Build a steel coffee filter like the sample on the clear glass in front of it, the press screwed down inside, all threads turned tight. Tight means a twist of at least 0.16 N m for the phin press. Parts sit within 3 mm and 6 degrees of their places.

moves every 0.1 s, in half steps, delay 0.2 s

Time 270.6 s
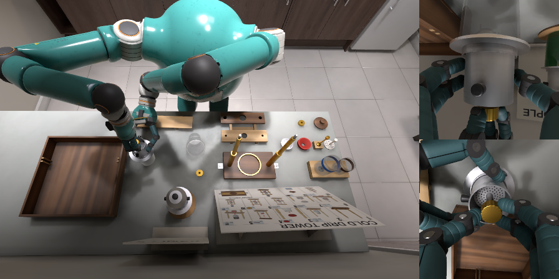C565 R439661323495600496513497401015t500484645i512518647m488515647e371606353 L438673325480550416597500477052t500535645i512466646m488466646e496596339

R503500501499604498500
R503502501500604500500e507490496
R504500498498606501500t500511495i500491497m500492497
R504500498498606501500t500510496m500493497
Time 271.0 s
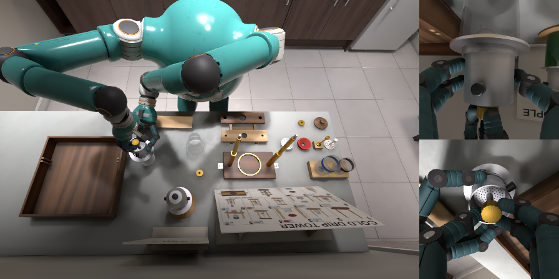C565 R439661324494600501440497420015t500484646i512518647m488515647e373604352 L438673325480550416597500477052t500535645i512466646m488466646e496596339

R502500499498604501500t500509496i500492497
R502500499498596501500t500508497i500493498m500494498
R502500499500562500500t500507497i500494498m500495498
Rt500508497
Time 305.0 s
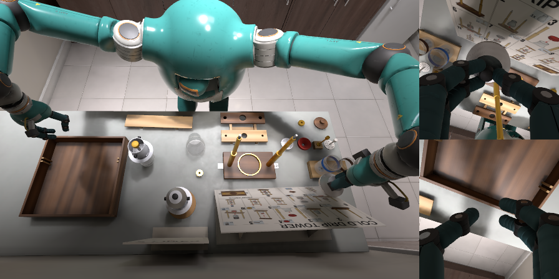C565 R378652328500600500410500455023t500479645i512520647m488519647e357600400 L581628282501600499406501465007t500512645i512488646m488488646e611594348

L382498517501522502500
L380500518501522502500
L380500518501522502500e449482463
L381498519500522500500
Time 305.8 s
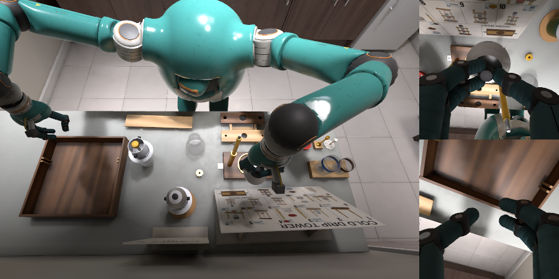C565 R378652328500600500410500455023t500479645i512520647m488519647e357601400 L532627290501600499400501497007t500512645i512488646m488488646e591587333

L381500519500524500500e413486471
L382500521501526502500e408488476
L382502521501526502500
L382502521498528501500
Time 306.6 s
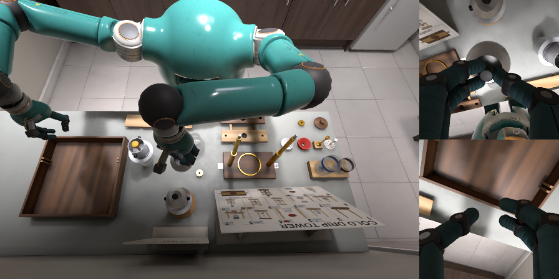C565 R378652328500600500410500455023t500479645i512520647m488519647e357600400 L481628300500600500406500535007t500512645i512488646m488488646e551584322

L387514535499516503500
L394520542498508501500e402508529
L412534555498506501500e425508526
L432550565498506501500e449514515
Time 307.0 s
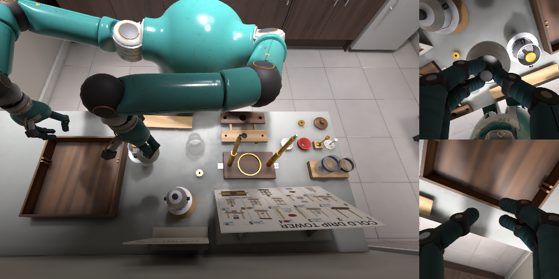C565 R378652328500600500410500455023t500479645i512520647m488519647e357600400 L453631308500600500414500551007t500512645i512488646m488488646e527586325

L456552559500506500500e471518506
L476552544501506502500e486516499
L487544527
L496536514
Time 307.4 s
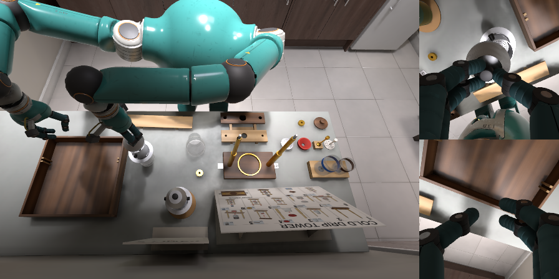C565 R378652328500600500410500455023t500479645i512520647m488519647e357600400 L440640319501600499416501555007t500512645i512488646m488488646e514589329

L498520505
L500508500
hold
hold
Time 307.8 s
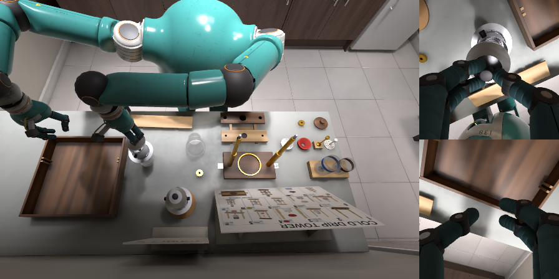C565 R378652328500600500410500455023t500479645i512520647m488519647e357601400 L439647323499600499417500556007t500512645i512488646m488488646e514592328

L497500499499500498500
L494502501498500496500
L492506502499500494500
L491506500499500494500
L491506500497500495500
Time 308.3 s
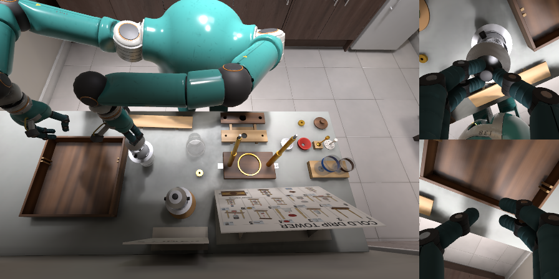C565 R378652328500600500410500455023t500479645i512520647m488519647e357601400 L438648323501600499417501556007t500512645i512488646m488488646e513592328

L494508501497500495500
L496510500
L497510499
L499510498
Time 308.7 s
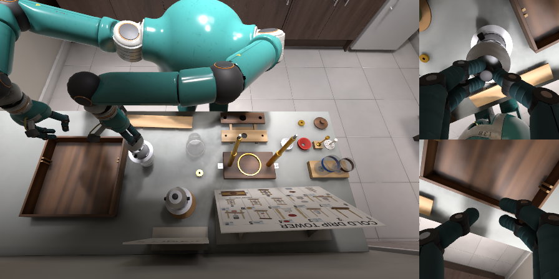C565 R378652328500600500410500455023t500479645i512520647m488519647e357601400 L436649324505600497417506556007t500512645i512488646m488488646e509593331

L500510500
L500510500
L500510500
L500512500
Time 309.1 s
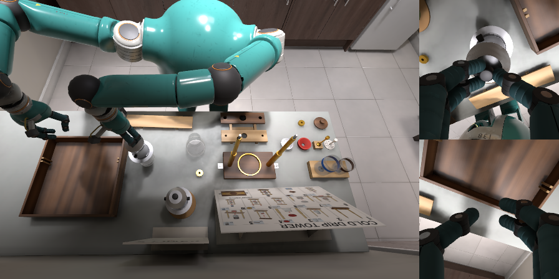C565 R378652328500600500411500455023t500479645i512520647m488519647e357601400 L436651323505600497417506556007t500512645i512488646m488488646e508594330

L500512500
L500510500
L500510500
L500510500
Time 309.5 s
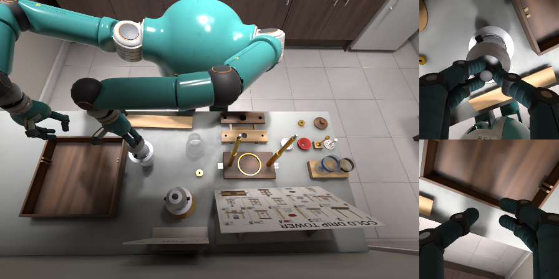C565 R378652328500600500410500455023t500479645i512520647m488519647e357601400 L436654323505600497417506556007t500512645i512488646m488488646e508595330

L500512500
L500512500
L500510500
L500500500t500491497i500509497
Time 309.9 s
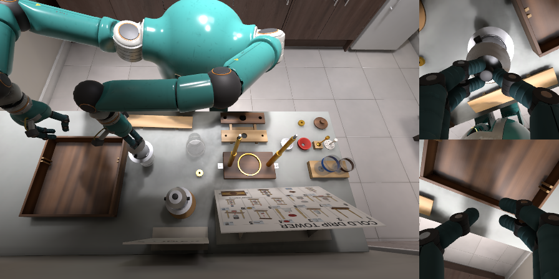C565 R378652328500600500410500455023t500479645i512520647m488519647e357601400 L436656323505600497417506556007t500512645i512488646m488488646e508596329

hold
hold
hold
hold
hold
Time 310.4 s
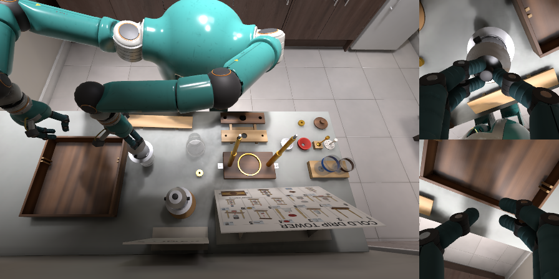C565 R378652328500600500410500455023t500479645i512520647m488519647e357601400 L436657323505600497417506556008t500513645i512488646m488487646e508596329

Lt500492497i500508497
Lt500496499i500504499m500503499
Lt500501500i500499500m500499500
Lt500502500i500498500m500498500
Lt500503500i500497500m500497500
Lt500504500i500496500m500496500
Lt500506500i500495500m500495500
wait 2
Lt500502500
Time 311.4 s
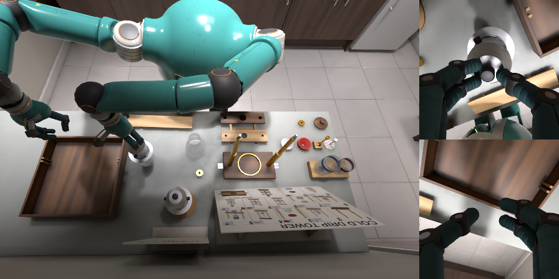C565 R378652328500600500410500455023t500479645i512520647m488519647e357601400 L436657323505600497417506556016t500517645i512484646m488483646e508597329

hold
L500478500t500502500
L498450501t500502501
L493432490t500500501
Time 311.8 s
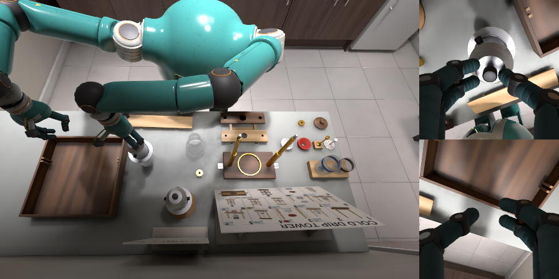C565 R378652328500600500410500455023t500479645i512520647m488519647e357601400 L436657323505600497417506556021t500520645i512481646m488481646e508597329

L483428477
L481440472t500499500
L482458474
L489478483
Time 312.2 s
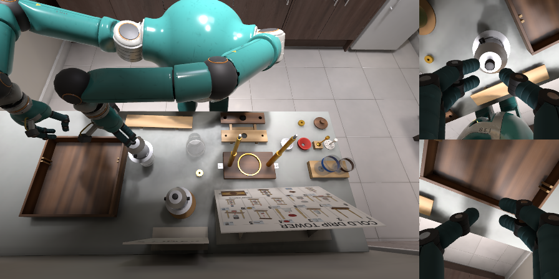C565 R378652328500600500410500455023t500479645i512520647m488519647e357601400 L434642320505600497417506556022t500520646i512481646m488481646e505592333

L496492493
hold
hold
hold
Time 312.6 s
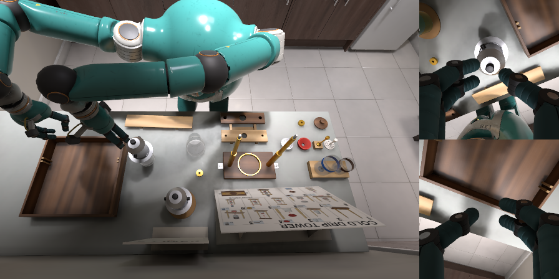C565 R378652328500600500411500455023t500479645i512520647m488519647e357601400 L432638317505600497417506556022t500520646i512481646m488481646e500592338

hold
hold
hold
hold
